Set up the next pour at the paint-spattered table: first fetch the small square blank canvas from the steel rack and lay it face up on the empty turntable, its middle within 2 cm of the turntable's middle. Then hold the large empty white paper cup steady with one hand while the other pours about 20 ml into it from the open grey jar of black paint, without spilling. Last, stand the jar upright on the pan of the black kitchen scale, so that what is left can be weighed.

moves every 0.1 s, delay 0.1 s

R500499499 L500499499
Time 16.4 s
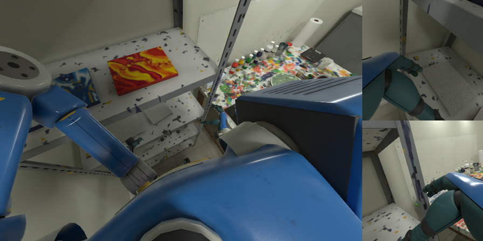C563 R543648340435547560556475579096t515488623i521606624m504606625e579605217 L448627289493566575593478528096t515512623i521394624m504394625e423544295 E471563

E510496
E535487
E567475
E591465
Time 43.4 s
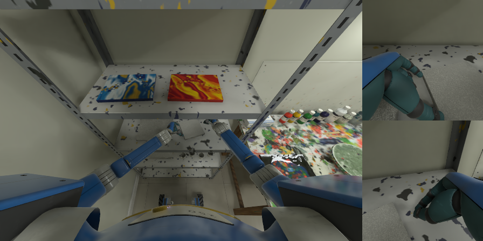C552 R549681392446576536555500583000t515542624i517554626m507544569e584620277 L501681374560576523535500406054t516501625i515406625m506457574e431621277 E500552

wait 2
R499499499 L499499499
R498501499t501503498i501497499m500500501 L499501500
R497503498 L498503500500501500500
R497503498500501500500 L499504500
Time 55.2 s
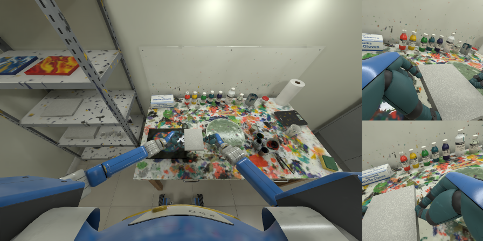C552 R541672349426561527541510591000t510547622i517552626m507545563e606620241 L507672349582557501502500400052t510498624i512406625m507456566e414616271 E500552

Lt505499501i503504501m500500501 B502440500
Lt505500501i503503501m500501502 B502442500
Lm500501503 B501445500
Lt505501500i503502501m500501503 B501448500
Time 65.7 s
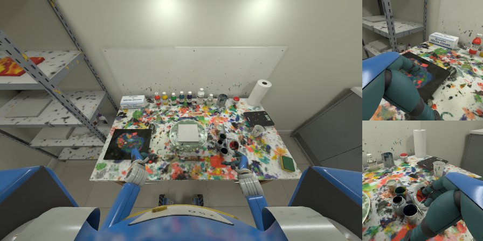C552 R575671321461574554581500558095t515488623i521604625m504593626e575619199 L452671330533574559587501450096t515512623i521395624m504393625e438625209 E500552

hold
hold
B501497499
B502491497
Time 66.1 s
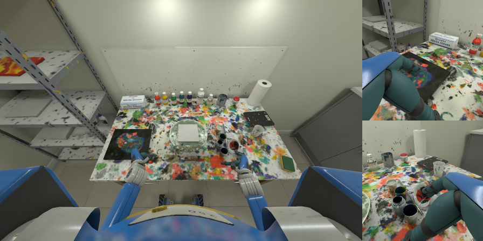C552 R575671321461574554581500558096t515488623i521604625m504606625e576619199 L453671330533574559587501450096t515512623i521395624m504393625e439625209 E500552

B503483493
B504475490
B506467488
B507460485
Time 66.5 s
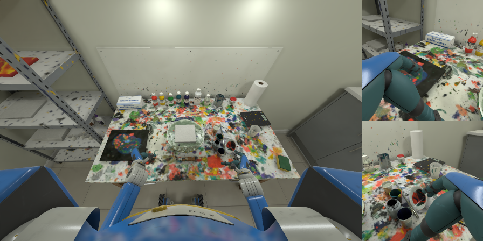C552 R577671321462575555582499558096t515488623i521604625m504606625e581619199 L454672330534574559587500450096t515512623i521395624m504393625e444625210 E500552

B508454483
B509449481
B510443478
B510439476
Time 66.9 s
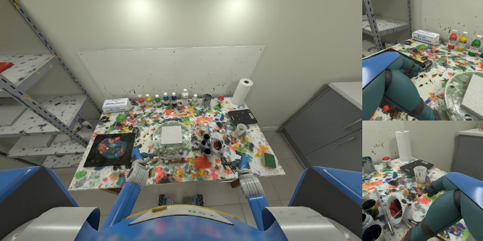C552 R576671321462574555581500558096t515488623i521604625m504606625e580619199 L454671330533574559587500450096t515512623i521395624m504393625e443625211 E500552

B510435475
B511432475
B511431474
B512429473
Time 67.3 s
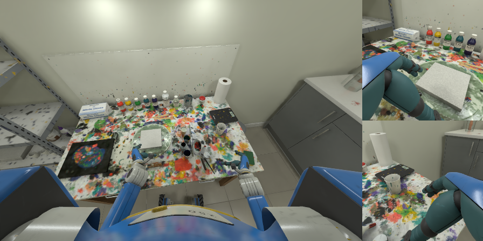C552 R576671321461574554581500558096t515488623i521604625m504606625e580619199 L453671330533574559587500450096t515512623i521395624m504393625e443625211 E500552

B512429473
B511430474
B511431473
B511434474
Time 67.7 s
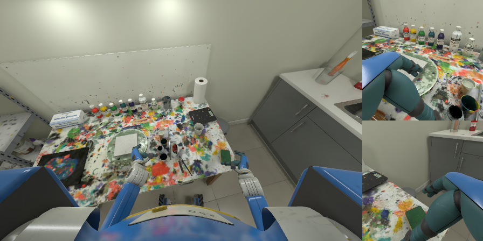C552 R575672321461575554581500558096t515488623i521604625m504606625e579619198 L452671330533574559587500450096t515512623i521395624m504393625e442625210 E500552

B511437476
B510441478
B509446480
B508451481
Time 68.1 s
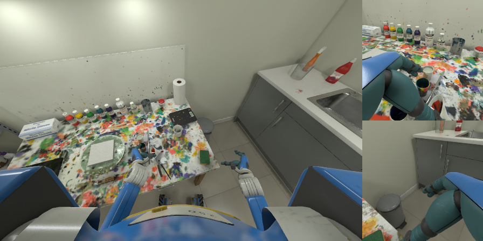C552 R575672321461574554581500558096t515488623i521604625m504606625e577619198 L452671330533574559587501450096t515512623i521395624m504393625e440625210 E500552

B507457483
B506464486
B505471489
B504479492
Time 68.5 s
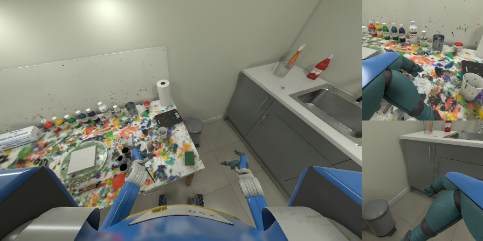C552 R574672321461574554581500558096t515488623i521604625m504606625e573619198 L451671330533574559587501450096t515512623i521395624m504393625e436625209 E500552

B503486495
hold
hold
hold
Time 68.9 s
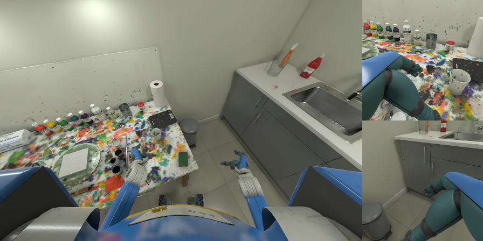C552 R574672321461574554581500558096t515488623i521604625m504606625e573619198 L451671330533574559587501450096t515512623i521395624m504393625e436625209 E500552

hold
hold
hold
R492496505500499500500 L497496498500498500500i499500500m500501500e498499499
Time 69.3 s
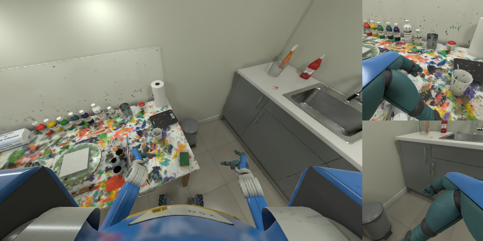C552 R576671321462575554581500558096t515488623i521604625m504606625e576619199 L453671330533574559587500450096t515512623i521395624m504393625e439625209 E500552

R478492510500497500500t500501500i500501499 L490493496500495500500t500499500i500501500m500502500e494498498
R464487517500495500500e501508515 L483489495500492500500e490498498
R455485521500494500500m500499500e504510521 L479487494500490500500t500497501i500502501m500501500e489497498
R451483524500494499500e507512527 L475484493500488500500m500502500e495497496
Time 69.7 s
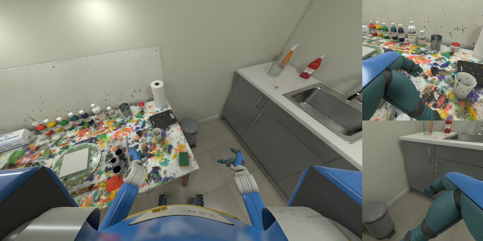C552 R565668325459575553579500562096t515489623i521601626m504606625e575622204 L448668329529574561590501457096t515511623i521396625m504395625e435624209 E500552

R449483525499494500500t500501500i500503499e500513530 L473483492500487500500t500497501i500502501m500503500
R450483525499493500500t500501501m500499500e501514534 L472482492500486500500
R449482524500493500500m500499500e500513538 L473481492500486500500t500498500i500502500m500501500e502499496
R450482524500493500500m500499500e503512542 L473482491500486500500t500495501i500503501m500501500e500499498
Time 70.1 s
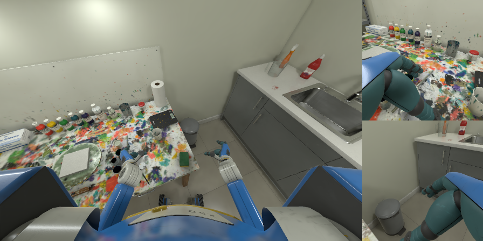C552 R546662335455575548573500568096t515489623i521601626m504605625e575627217 L437662326518574565596500474095t515508624i521398625m504398625e436624206 E500552

R450482525500493500500t500501500i500502499m500499500e500510545 L472482491500486500500t500498500i500502500m500504500e500499499
R449483525499493500500m500499500e499509549 L472482491499486500500t500496501i500502500m500502500e494499502
R449483524499493500500t500501500i501501499m500498500e498506552 L472481492500486500500t500491501i500506501m500503500e491500504
R450483524500493500500m500499500e499503556 L473482493500487500500t500499500i500498499m500502500e495501504
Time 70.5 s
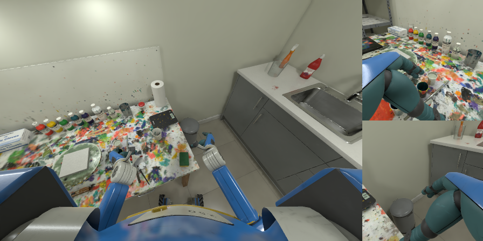C552 R528656343452575544567500574096t515490624i521600626m504604625e575630231 L427656323507574567600500490088t515505625i521403627m504400625e435623206 E500552

R450482525500493500500t500501501m500499500e498499559 L473482492500486500500t500500499i500495498m500504500e503503504
R450482524500493500500i500504499m500499500e497495562 L473481492500486501500e505503506
R450482524500493500500i500503499e493490564 L473481492500486501500t500499499m500503500e498503508
R450482524500493500500t500501500i500503499m500499500e493485566 L474482492500487500500t500499500e496503509
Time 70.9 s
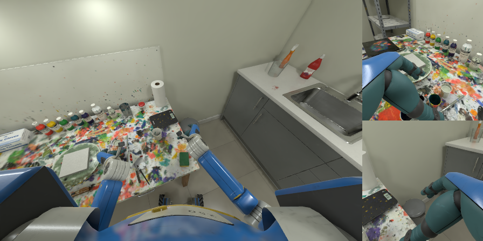C552 R505649354448576539559500580095t515491624i521600626m504602625e573629260 L414648319492574567599500511082t515502624i520406627m504404625e435624208 E500552

R450482524499493500500t500501500i500500499m500499500e491479568 L476483492500488500500t500499500i501495498e498503509
R451482523499493500500e489474566 L478484493500489500500t500493501i500496499m500503500e502504510
R455483522499494500500t500502500m500499500e480476552 L480486494500490500500t500498500i501495498m500502500e502504510
R461485519500495500500t500501500e475482534 L484489495500491500500i500499499m500501500e501503509
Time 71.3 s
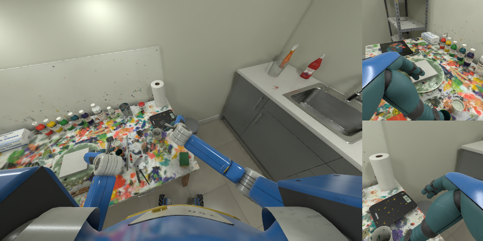C552 R485643363445576533552500585093t516492624i521600625m504601625e567620284 L405642317482574565596500527077t515498625i521405627m504406625e434626211 E500552

R468487515500496500500e475487522 L487490495500493500500t500495500i500497499m500502500
R475489511500496500500 L490491495500494501500t500501500i500495498m500501500
R481492508500497500500 L493492496500496501500t500499500i500498499
R490494504 L496494497t500493500i500497499m500503500
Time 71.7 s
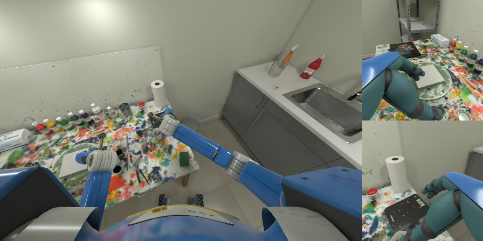C552 R473639369443577530547500588092t516493624i521600625m504601625e559616291 L399639315476574562593500536075t515496625i521406627m504408625e435626214 E500552

L499497499500499500500t500502500i500494498m500499500
Lt500501500i500497498m500500501
Lt500506499i501497498m500498500
R501499499 Li501499498
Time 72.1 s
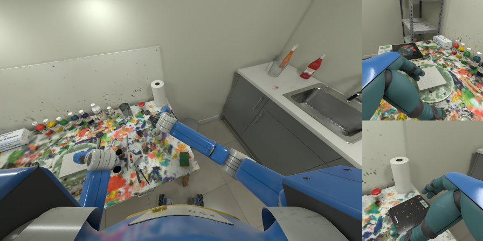C552 R471638370443577530546500589092t516493624i521600625m504601625e558615291 L398638315475574562593500537074t515496625i520407628m504408626e435627214 E500552

Lt500502500i501498498
hold
Li500501499
hold
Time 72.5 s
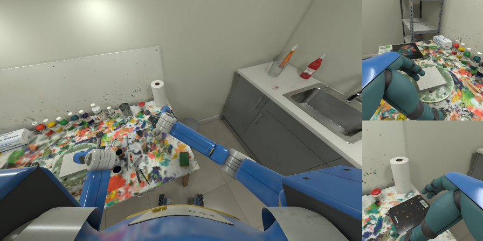C552 R470638370443577530546500589092t516493624i521600625m504601625e558615291 L398638315475574562593500537077t515499625i521407626m504407625e435627214 E500552

R502498498 L502497498
hold
R502498498
hold
hold
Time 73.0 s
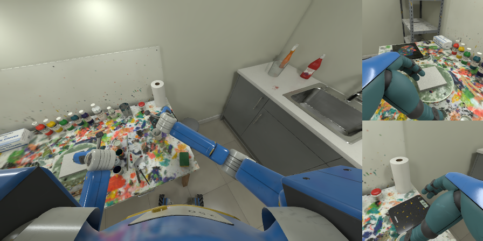C552 R471638370443577530546500589092t516493624i521600625m504601625e558615291 L398638315475574562593500537076t515499625i521408626m504407625e435627214 E500552

hold
R501500499 L501500499
R502503499e501504501 L501504499e500505501
R501509499e501510501 L501509499e500511501
R501515499e501517501 L501515499e500518501
R501521499e500521500 L501520499e500521501
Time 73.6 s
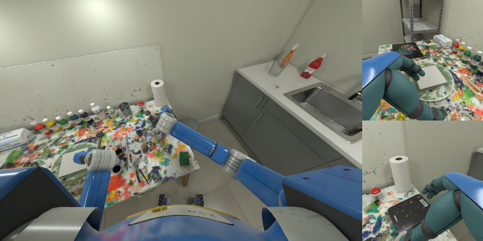C552 R471638370443577530546500589092t516493624i521600625m504601625e558615291 L398638315475574562593500537076t515499625i521408626m504407625e435627214 E500552

R501526499e500524499 L501525499e501523500
R501527499e500524498 L501526499e501523499
R501523499e500523499 L501524499e501523500
R501520499e500523500 L501522498e500523500
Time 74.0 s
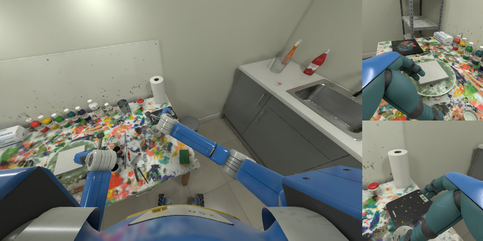C552 R471640370443577530547500589092t516493624i521600625m504601625e558616291 L398640315475574562593500537076t515499625i521408626m504407625e435626214 E500552

R501520499e500523500 L501521498e500524501
R501521499e500523500 L501521499e499524501
R501522499e500523500 L501521499e500523501
R501522499e500523500 L501522499e500523501
